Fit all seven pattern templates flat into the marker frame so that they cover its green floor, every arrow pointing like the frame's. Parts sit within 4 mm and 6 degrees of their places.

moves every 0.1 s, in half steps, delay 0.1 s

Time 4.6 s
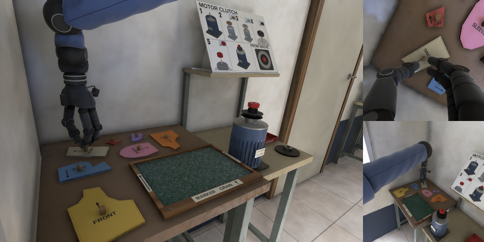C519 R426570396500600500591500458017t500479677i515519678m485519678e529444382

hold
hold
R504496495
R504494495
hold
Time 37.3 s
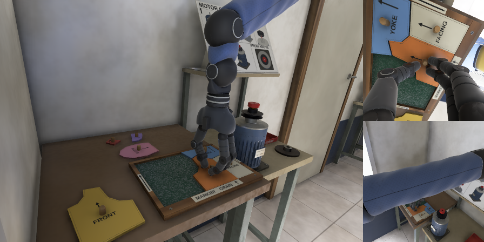C519 R527574374500600499573499432015t500481677i515519678m485517678e600433432

hold
R501490497t500498500i500501500m500502500
R499478498
R494466499
R486458504500502500500
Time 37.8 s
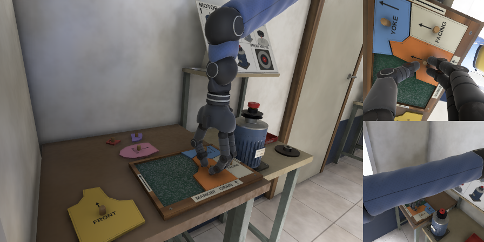C519 R527572374500600499573499432017t500480677i515519678m485519678e600432432

R464458514500504500500
R439466528500508500500e479480490
R414480540500512500500e459490484
R395490548500514500500e444500480
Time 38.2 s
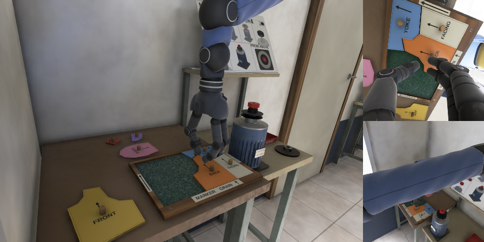C519 R520564378500600499571499430018t500479677i515519678m485519678e599427430

R388498552501514502500e437510477
R386496553503516501500e437516477
R388496555503516501500e431514471
R389496554501516502500e429516468
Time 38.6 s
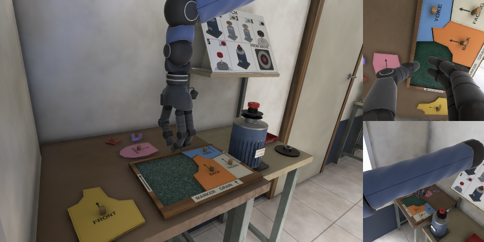C519 R497563389501600499563499422018t500479677i515519678m485519678e586428425

R396500549502514503500e430520467
R409504543504512502500
R430510532504510502500
R452516522
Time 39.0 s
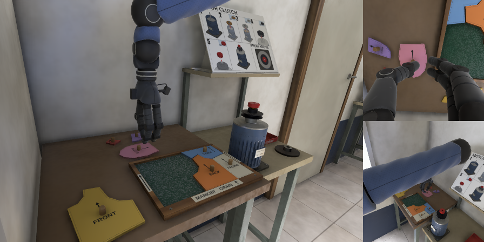C519 R475564400501600499555499416018t500479677i515519678m485519678e571430418

R474518512502502503500
R491516504501502502500
R499512498
hold
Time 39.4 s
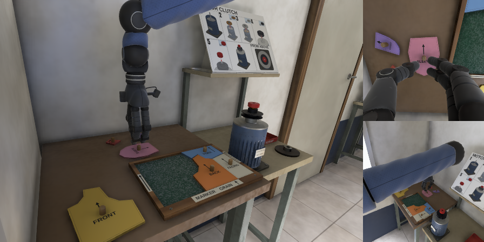C519 R468568404500600499552499414018t500479677i515519678m485519678e566435416

R501500497
hold
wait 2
R501504497
R502514499
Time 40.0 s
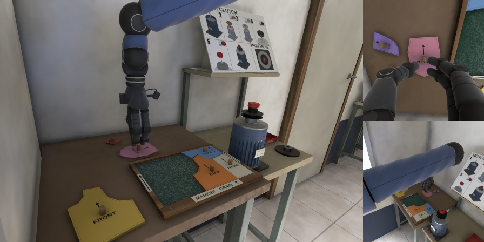C519 R468569403500600500552500414018t500479677i515519678m485519678e565435416

R502524499
R501526497t500504500i500495500m500496500
R501520497t500505500i500494500m500495500
R501510497t500505500i500494500m500495500
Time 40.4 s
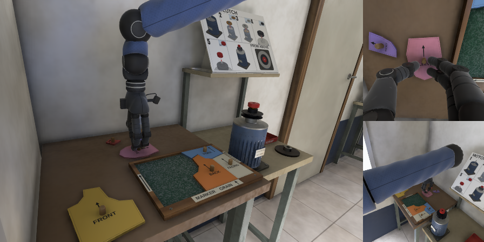C519 R468574404500600500552500414017t500480677i515519678m485519678e565438415

R501502497t500505500i500494500m500495500
Rt500505500i500494500m500495500
Rt500500499i500499500m500495500
Rt500500499i500500499m500494500
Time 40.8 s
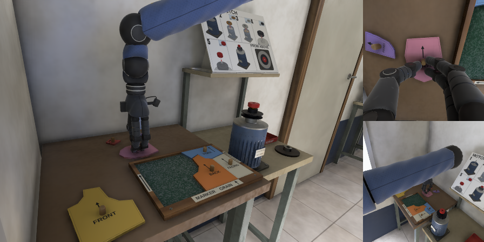C519 R468575404500600500552500414006t500484677i515513679m485513678e564440415

Rt500504498i500495498m500499499
Rt500508498i500493498m500498498
Rt500508498
Ri500493498
hold
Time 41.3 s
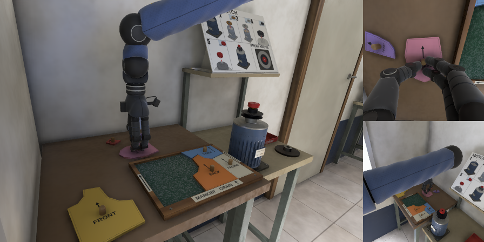C519 R468575404500600500552500414002t500485677i515513679m485508677e564440415

R501494497
R501486497
R501474497
R501462497e502480499
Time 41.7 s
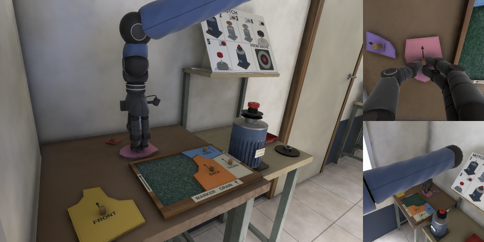C519 R468574404500600500552500414002t500486677i515513679m485507676e565439416

R501460497e501476497
R501464497
R501480497
hold
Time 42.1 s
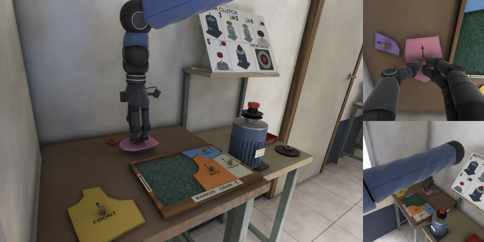C519 R468567404500600500552500414002t500486677i515513679m485507676e566434416

R501498497
hold
R501494497
R504490495500496500500
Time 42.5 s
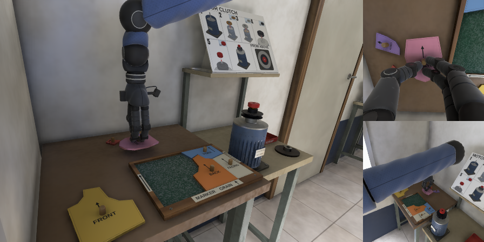C519 R468567404500600500552500414002t500486677i515513679m485507676e566433416

R509484492500490500500
R523482485502476499500
R538482475502458499500t500505498i500491497
R554488462500440500500
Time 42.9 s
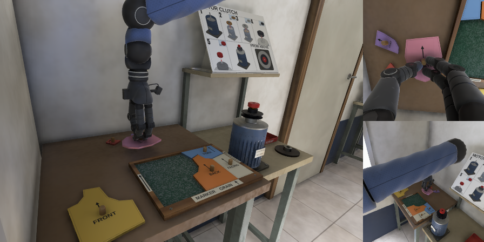C519 R471564402500600500562500422002t500486677i515513679m485507676e568431416

R565492457499430498500
R571494456501424497500e527464509
R572496453499422496500e522462505
R572498453499422496500
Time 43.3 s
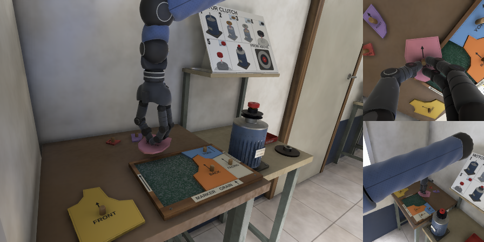C519 R485563393500600501593500464002t500486677i515513679m485507676e574423419

R573500454499424496500e534502519
R567502456498428497500e532514520
R560508463498436497500
R543514471498452497500
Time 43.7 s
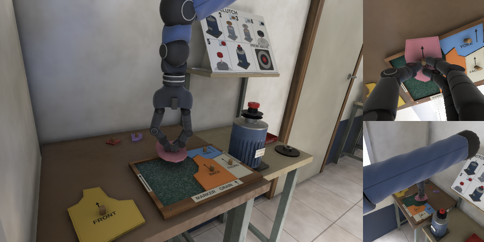C519 R500564384502600501598498517002t500486677i515513679m485507676e581420422

R531520477498466497500
R516522485499480498500
R509520492e504536509
R503514498e508540512
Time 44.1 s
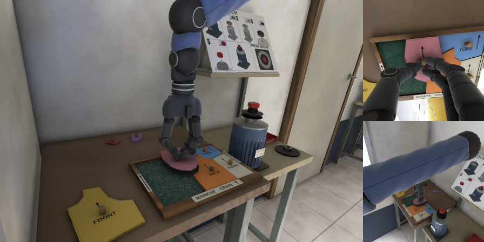C519 R506569380503600501592497539002t500486677i515513679m485507676e582421422

R502508499e510534512
R501502497500500500500e504522507
hold
R499498496
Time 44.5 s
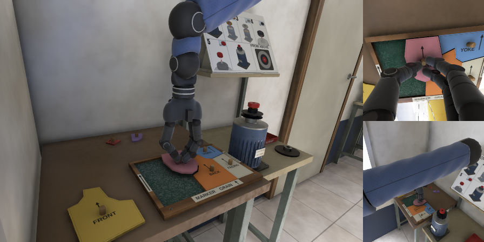C519 R506571381503600501592497539002t500486677i515513679m485507676e583427424

hold
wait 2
R501498497502500499500
R501500497
R499504498
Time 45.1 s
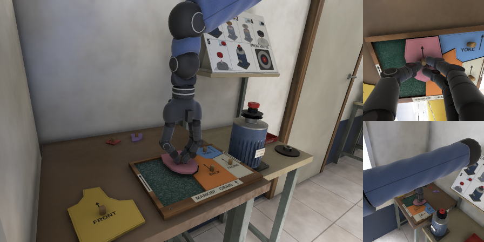C519 R506571380503600501592497539002t500486677i515513679m485507676e583427424

R499508498
R501506497
R502504499
R504500502
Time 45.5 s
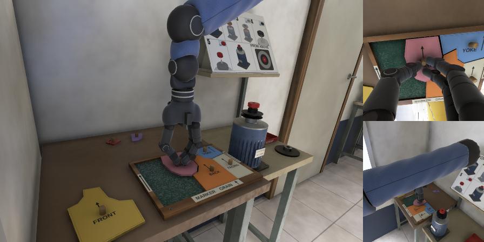C519 R506573380503600502592496539002t500486677i515513679m485507676e582428424

R505498504
hold
hold
hold
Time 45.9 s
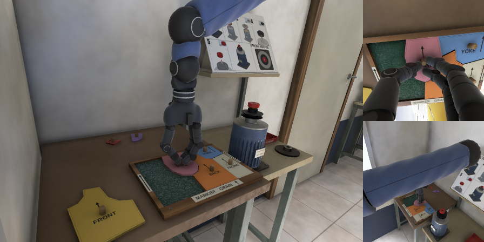C519 R507573381503600502592497539002t500486677i515513679m485507676e583429424

Rt500502499i500496498
R501498497t500499500i500499500
Rt500499500i500502500m500502500
Rt500498500i500503500m500503500
Rt500497500i500504500m500505500
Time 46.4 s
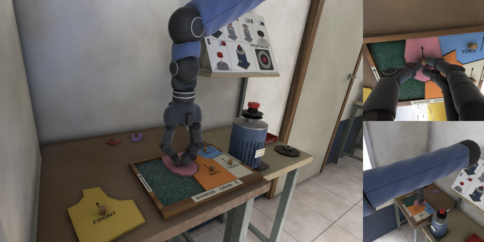C519 R507573381503600502592496539004t500485677i515514680m485508676e583429424

Rt500495500i500505500m500506501
Rt500497500i500503499m500506501
Ri500501499m500505501
hold
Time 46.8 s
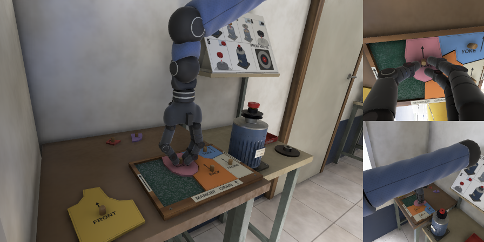C519 R507573381503600502592496539013t500480677i515519679m485514677e583429424

Rm500502501
Ri500499500
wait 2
R501488497t500499500i500502500m500502500
R499478498500502500500
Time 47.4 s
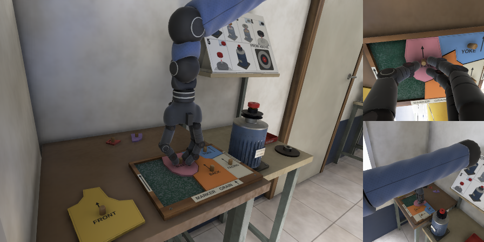C519 R507573381503600502592496539015t500480677i515518679m485517678e583429424

R497466502
R491460508500504500500m500501500
R473460528500512500500
R454468547500522500500e495492496
